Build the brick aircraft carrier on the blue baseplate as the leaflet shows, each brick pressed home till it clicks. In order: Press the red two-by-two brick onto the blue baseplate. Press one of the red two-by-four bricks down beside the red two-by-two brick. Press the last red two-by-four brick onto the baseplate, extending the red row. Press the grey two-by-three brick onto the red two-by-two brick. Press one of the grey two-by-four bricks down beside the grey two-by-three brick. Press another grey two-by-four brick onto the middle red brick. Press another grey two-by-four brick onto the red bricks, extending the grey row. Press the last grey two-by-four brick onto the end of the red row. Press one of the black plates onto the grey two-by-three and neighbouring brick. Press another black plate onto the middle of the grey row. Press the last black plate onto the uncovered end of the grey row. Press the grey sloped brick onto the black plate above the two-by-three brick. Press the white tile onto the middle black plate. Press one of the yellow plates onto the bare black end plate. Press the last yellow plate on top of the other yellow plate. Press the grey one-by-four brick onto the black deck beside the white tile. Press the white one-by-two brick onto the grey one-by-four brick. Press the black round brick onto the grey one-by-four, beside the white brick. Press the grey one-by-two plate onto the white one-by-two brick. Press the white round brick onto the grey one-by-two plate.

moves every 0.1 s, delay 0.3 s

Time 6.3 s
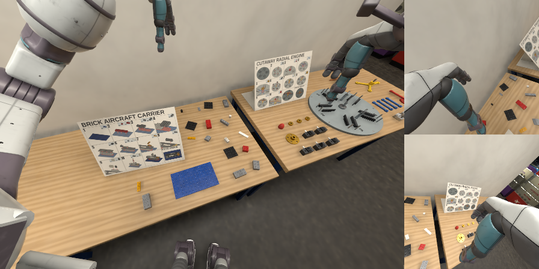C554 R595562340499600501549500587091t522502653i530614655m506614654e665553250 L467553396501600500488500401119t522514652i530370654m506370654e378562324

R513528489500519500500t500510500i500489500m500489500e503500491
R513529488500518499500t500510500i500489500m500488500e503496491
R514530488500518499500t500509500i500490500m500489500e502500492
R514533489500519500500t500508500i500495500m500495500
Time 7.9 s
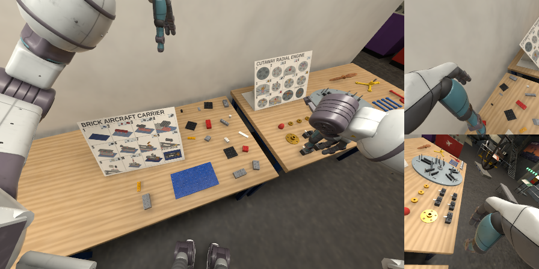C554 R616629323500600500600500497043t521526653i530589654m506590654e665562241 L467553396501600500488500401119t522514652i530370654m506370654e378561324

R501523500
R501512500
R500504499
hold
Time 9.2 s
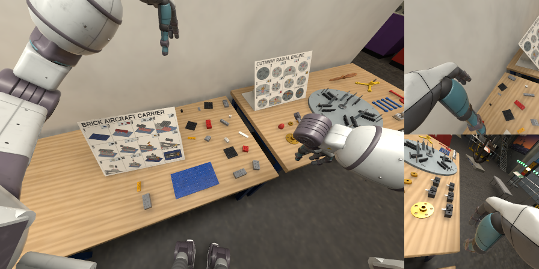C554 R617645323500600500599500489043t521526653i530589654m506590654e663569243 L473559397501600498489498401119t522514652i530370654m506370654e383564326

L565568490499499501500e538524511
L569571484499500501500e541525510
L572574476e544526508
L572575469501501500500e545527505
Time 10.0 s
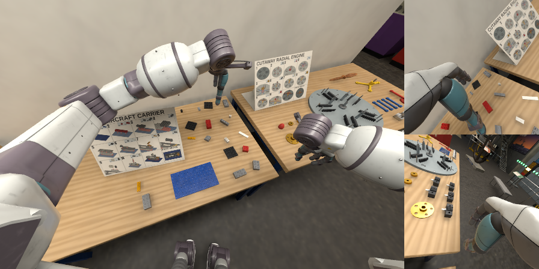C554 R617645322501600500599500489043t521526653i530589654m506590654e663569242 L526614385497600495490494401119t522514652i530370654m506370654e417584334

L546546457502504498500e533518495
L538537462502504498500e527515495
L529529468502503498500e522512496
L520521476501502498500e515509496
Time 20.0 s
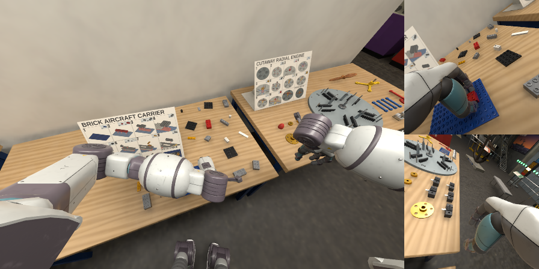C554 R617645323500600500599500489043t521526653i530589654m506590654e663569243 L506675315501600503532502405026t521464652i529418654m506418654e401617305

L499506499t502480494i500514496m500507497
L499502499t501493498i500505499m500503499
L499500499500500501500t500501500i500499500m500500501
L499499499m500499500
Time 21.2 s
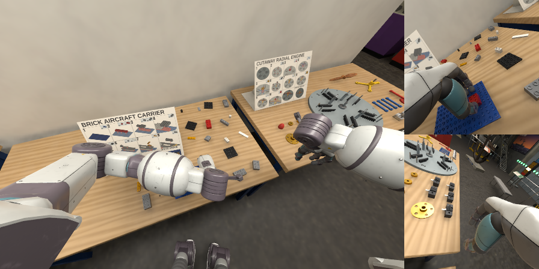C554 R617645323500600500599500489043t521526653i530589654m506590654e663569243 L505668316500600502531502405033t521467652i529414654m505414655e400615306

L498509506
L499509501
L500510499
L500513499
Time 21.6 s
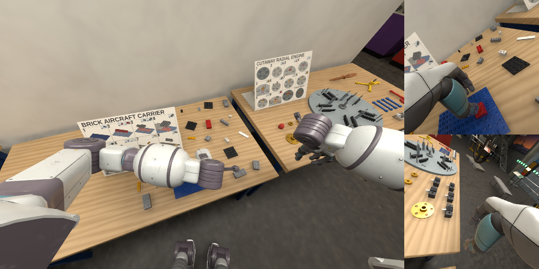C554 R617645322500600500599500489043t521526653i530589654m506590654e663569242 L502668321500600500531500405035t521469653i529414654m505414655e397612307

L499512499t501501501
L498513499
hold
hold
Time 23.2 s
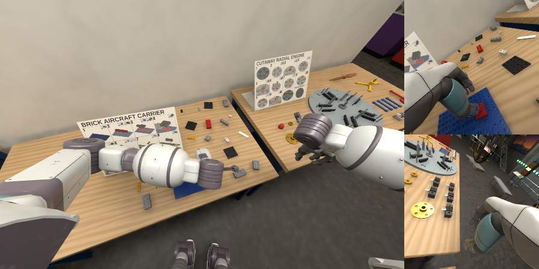C554 R617645322500600500599500489043t521526653i530589654m506590654e663569242 L502668321500600500532500405037t521471653i529414654m505414655e396612307

L502490515500490500500e513481523
L502492517500490500500e515465536
L502491521500489501500e516460538
L503491529499486501500e518462534
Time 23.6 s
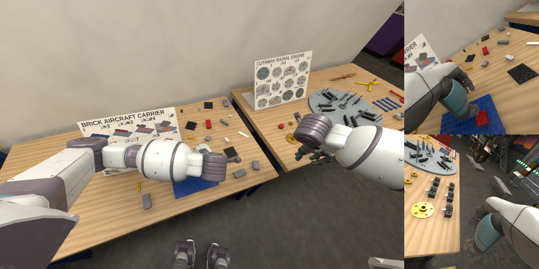C554 R617645323500600500599500489043t521526653i530589654m506590654e663569243 L503662326501600500544500410043t521474653i530410655m505410655e400610312

L504490537499482500500e520466529
L504492541500481500500e519472523
L504494542500481500500e519479518
L504496544500481500500e519485514
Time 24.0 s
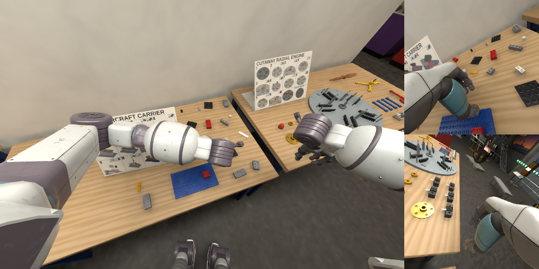C554 R617645323500600500599500489043t521526653i530589654m506590654e663569243 L504659338500600500562500421043t521474653i530410655m505410655e408594326

L505497545500482500500e520489512
L504498545500482500500e521491510
L504501543500481500500e522489510
L504502543500481500500e526479514
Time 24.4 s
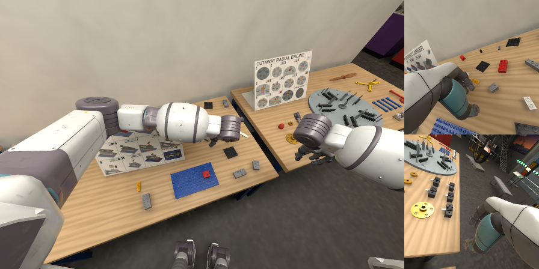C554 R617645322500600500599500489043t521526653i530589654m506590654e663569242 L506656357500600500581500442043t521474653i530410655m505410655e416586333

L505503544501482500500e528474516
L505504543501482500500e528485511
L504507541500481500500e529499504
L503509539500481500500e530505501
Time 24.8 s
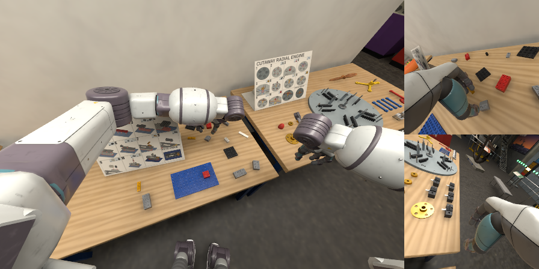C554 R617645323501600500599499489043t521526653i530589654m506590654e663569243 L507657376500600500594500467043t521474653i530410655m505410655e427579339

L503511537501482500500e532506500
L503517531501482500500
L503519525501484500500
L501520514501490500500
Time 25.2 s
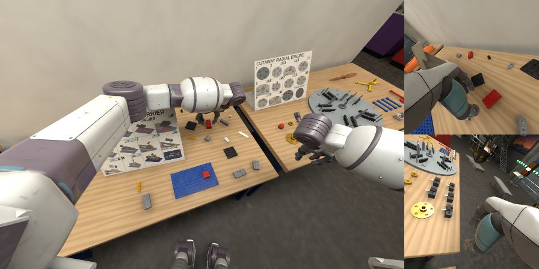C554 R617645322501600500599500489043t521526653i530589654m506590654e663569242 L509661393500600499600500495043t521474653i530410655m505410655e440579340

L500516505502495500500
L499509500
L499503500
hold
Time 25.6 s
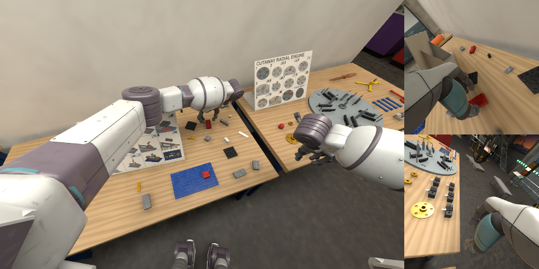C554 R616645322500600500599500489043t521526653i530589654m506590654e663569242 L510669400500600499599500512044t521474653i530410655m505410655e450583338

hold
hold
L500505500
L501510500
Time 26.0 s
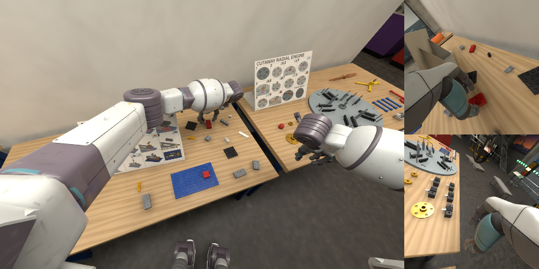C554 R617645322500600500599500489043t521526653i530589654m506590654e663569242 L510669400500600500599500512044t521474653i530410655m505410655e451584338

L501513499499500500500
L501512500t500497500i500501500m500502500
L500510500t500493500i500505500m500505500
L500508500
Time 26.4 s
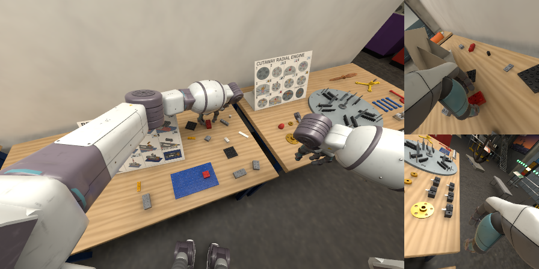C554 R617645322500600500599500489043t521526653i530589654m506590654e663569242 L510673400500600500599500512044t521474653i530410655m505410655e452586337

Lt500495500i500505500m500505500
L500501500t500496500i500505500m500505500
Lt500496500i500505500m500505500
Lt500501500i500505500m500505500
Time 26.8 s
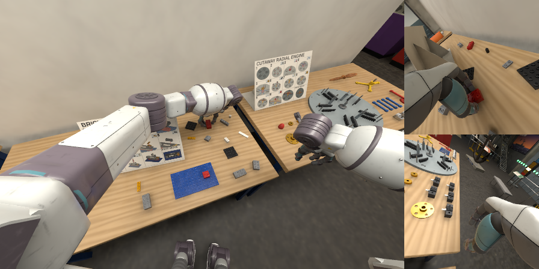C554 R617645322500600500599500489043t521526653i530589654m506590654e663569242 L510676400500600499599500512032t522467653i530415655m505415655e453587336

Lt501490497i499505498m501503498
Lt502479493i499511496m501505497
Lt503469489i499516494m501507496
Lt502472491m500508497
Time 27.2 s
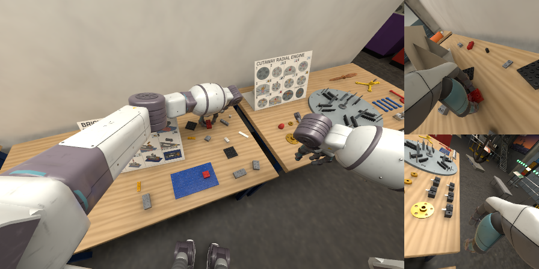C554 R617645322500600500599500489043t521526653i530589654m506590654e663569242 L510676400500600500599500512028t522468654i530419655m505419655e453587336

L500499499i500518495m500510497
L500491498500502500500e494493503
L499482495500504500500e486489505
L497474486500510500500e473487506
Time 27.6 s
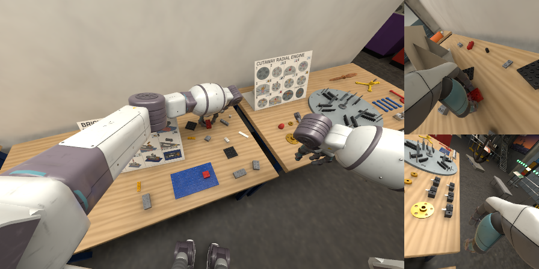C554 R617645322500600500599500489043t521526653i530589654m506590654e663569242 L510676400500600500599500512026t522464653i529418654m506418654e453587336

L495473474500515500500e462488505
L493473465500518500500e457488504
L492476459500518500500e459489502
L492479455499519501500e463481504
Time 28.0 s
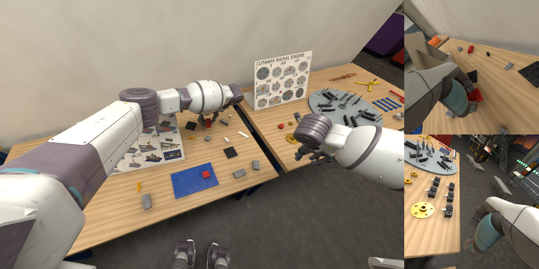C554 R617645323500600500599500489043t521526653i530589654m506590654e663569242 L509667394500600500600500498026t522464653i530418654m506418654e442582339

L492480454499519501500e469473505
L491484451499519501500e472478502
L490487450499519501500e473486499
L490490449498519501500e476492498
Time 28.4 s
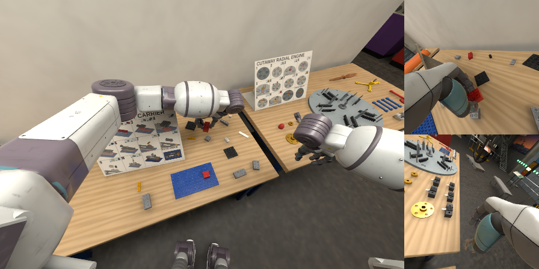C554 R617645322500600500599500489043t521526653i530589654m506590654e663569242 L505657375500600502596501471026t522464653i530418654m506418654e426574340

L491491449498518500500e479493497
L491493450499518500500e482494497
L491496450499519501500e485495497
L491501450499519501500e488498497
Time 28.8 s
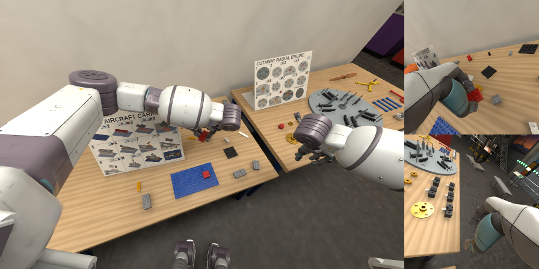C554 R617645322500600500599500489043t521526653i530589654m506590654e663569242 L501652354500600501584501445026t522464653i530418654m506418654e415569339

L491503452499519500500e491499497
L492508453499519500500e493502497
L492513455500519501500e497505497
L492520459500518501500e499508497
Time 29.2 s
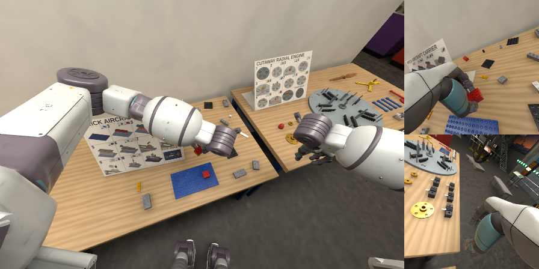C554 R617645322500600500599500489043t521526653i530589654m506590654e663569242 L497651332499600502565502424026t522464653i530418654m506418654e410568338

L493528464499517500500e496518493
L495533474499515500500
L497532485500511500500
L499527494500506500500
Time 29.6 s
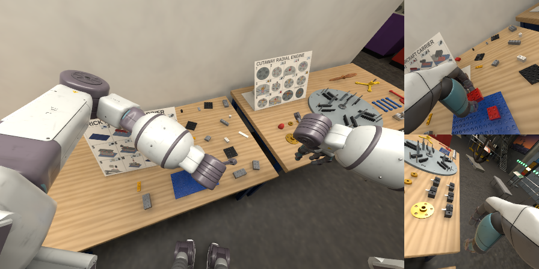C554 R617645322500600500599500489043t521526653i530589654m506590654e663569243 L494660315499600502542502409026t522464653i530418654m506418654e409573336

L500521498e501508497
L500511499
hold
hold
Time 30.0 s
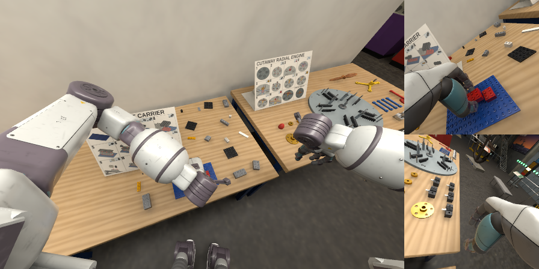C554 R617645322500600500599500489043t521526653i530589654m506590654e663569242 L493672310499600502532502405026t522464653i530418654m506418654e409579334

hold
L501501499
L502503498
L502504499
L501503500
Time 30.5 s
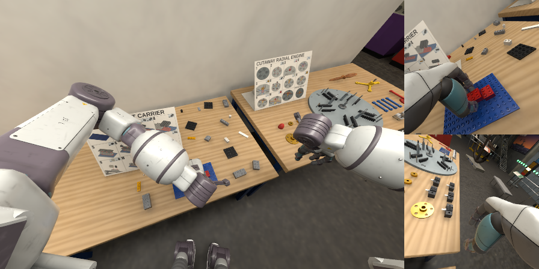C554 R617645323500600500599500489043t521526653i530589654m506590654e663569243 L493673310499600502532502405026t522464653i530418654m506418654e409579334

L501502500
L500502499
L500504499
L500506499
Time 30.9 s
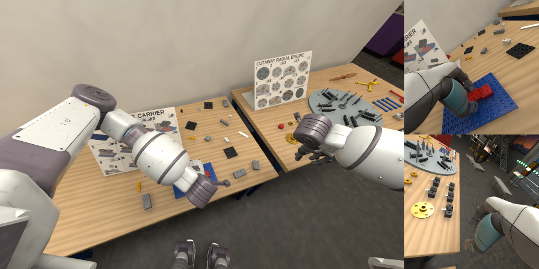C554 R617645323500600500599500489043t521526653i530589654m506590654e663569243 L494674310499600502532502405026t522464653i530418654m506418654e410580334

L499506499499500500500
hold
hold
L500501499
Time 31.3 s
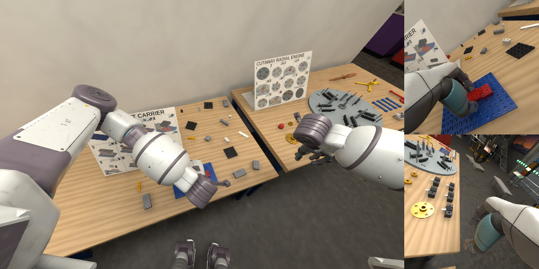C554 R617645323500600500599500489043t521526653i530589654m506590654e663569243 L494674310499600502532502405026t521464652i530418654m506418654e410580334

L500497499e501497502
hold
L500499500500501500500
L500502500
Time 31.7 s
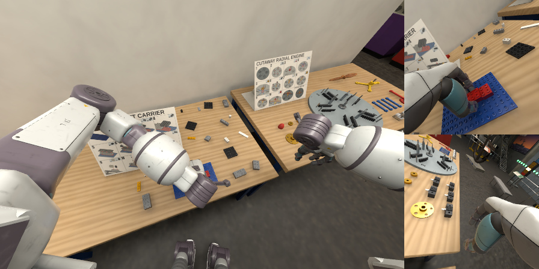C554 R617645322500600500599500489043t521526653i530589654m506590654e663569243 L494674310499600501532501405026t521464653i530418654m506418654e410580334

hold
L501501501
L501501501
L500501501
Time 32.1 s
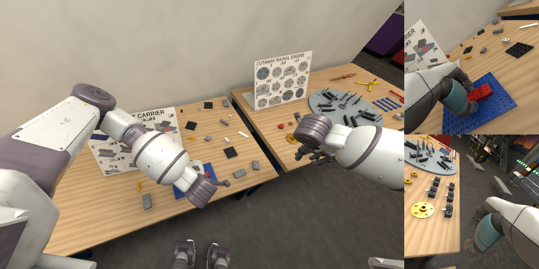C554 R617645323500600500599500489043t521526653i530589654m506590654e663569243 L494674310499600501531501405026t521464653i530418654m506418654e410580334

L498501500
L498501499
L500501498
L501501498
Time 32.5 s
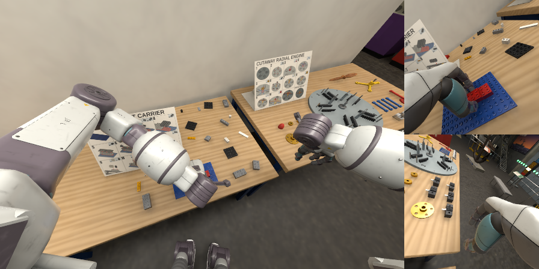C554 R617645323500600500599500489043t521526653i530589654m506590654e663569243 L494674310499600501531501405026t521464653i530418654m506418654e409580334

L502501499
L501501500
hold
L499504500
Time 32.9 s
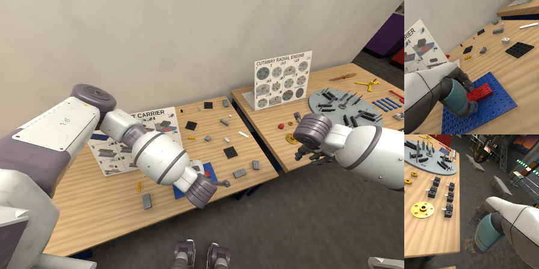C554 R617645323500600500599500489043t521526653i530589654m506590654e663569243 L494674310499600501531501405026t521464653i530418654m506418654e410580334

L499506500
hold
hold
hold
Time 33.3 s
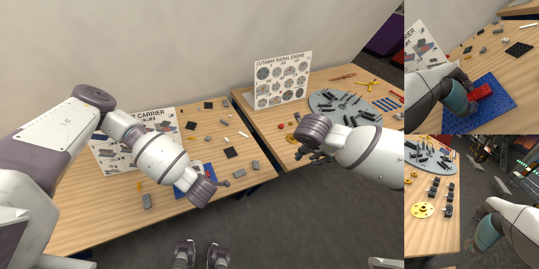C554 R617645323500600500599500489043t521526653i530589654m506590654e663569243 L494674310500600501531502405026t521464653i530418654m506418654e410580334

hold
L499503500t502487497i500509498m500505499
L499502500t500499500i500501500m500501500
L500501500t500501500i500499500m500499500
L500500500
Lt500500499i500499500m500499500
L500498500t500500499i500499500m500499500e502497502
L500491500t500502500i500497500m500497500e501494503
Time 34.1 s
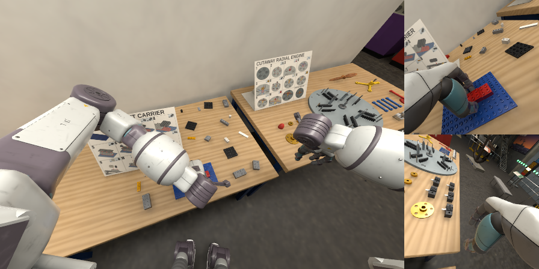C554 R617645322500600500599500489043t521526653i530589654m506590654e663569242 L494674310499600501531501405030t521466653i530416655m506416654e409580334

L499483502e498490503
L496480509i500499500e490483502
L492483516499500499500t500502500e483479501
L492494516e483484499
L494506511t500502500e489495498
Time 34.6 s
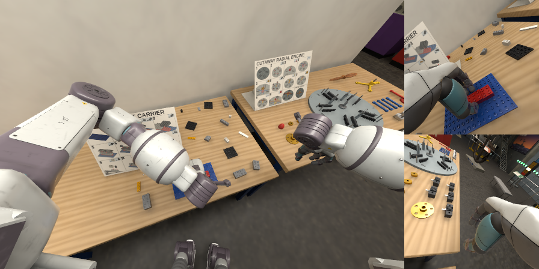C554 R616645322500600500599500489043t521526653i530589654m506590654e663569242 L494669310499600501531502405034t521468653i530414655m506414655e408576335

L497508507499500500500e495500498
L499509502e498503499
L500513499e502507499
L500518498e504510497
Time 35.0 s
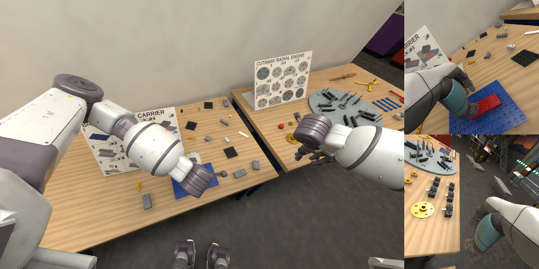C554 R617645323500600500599500489043t521526653i530589654m506590654e663569243 L491668316500600500531500405036t521470653i530414655m506413655e403572334

L499519498t501500501e503511497
L498521498e504513497
L497522499t502504503e506514498
L497520501t502506503
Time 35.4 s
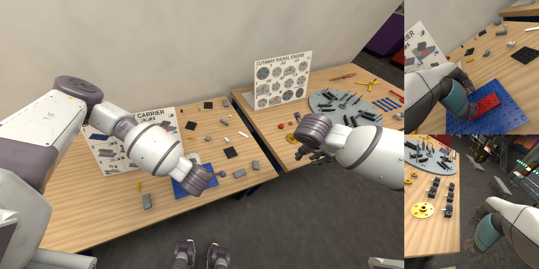C554 R617645323500600500599500489043t521526653i530589654m506590654e663569243 L491671317501600499531499405034t520468651i530414655m506413655e403573334

L497513502t503509504
L497505503t503510504
L498496503t503511503e507501503
L500490502t502510502e507496504
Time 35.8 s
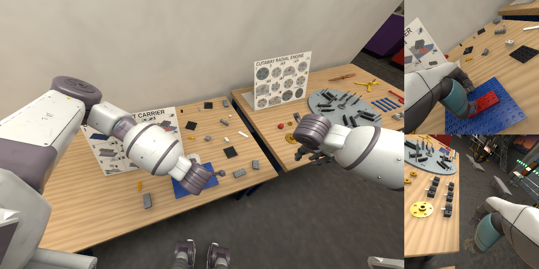C554 R617646323500600500599500489043t521526653i530589654m506590654e663569244 L491672316502600496530496405030t520464651i530414655m506413655e401573334

L501490501
Lt499499499
Lt498495498
hold
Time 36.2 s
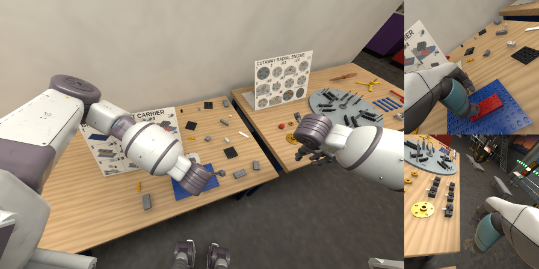C554 R616645322500600500599500489043t521526653i530589654m506590654e663568242 L491668316501600499531498405041t523475655i530414655m506413655e402571334

L500500500
hold
L500497499
L500493500
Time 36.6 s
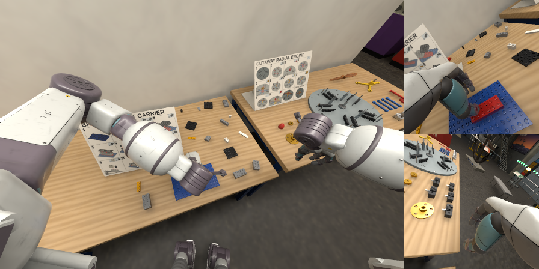C554 R617645322500600500599500489043t521526653i530589654m506590654e663569242 L491668316500600499531499405037t522471653i530414655m506413655e403571334

L500488500
L500485500
L500485500e499491502
L500487500e500491502
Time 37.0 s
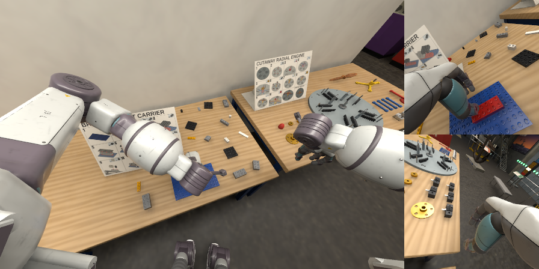C554 R617645322500600500599500489043t521526653i530589654m506590654e663569242 L491665316500600500531500405037t521471653i530414655m506413655e402570334

L500492499e500495501
L500497500e500498500
hold
hold
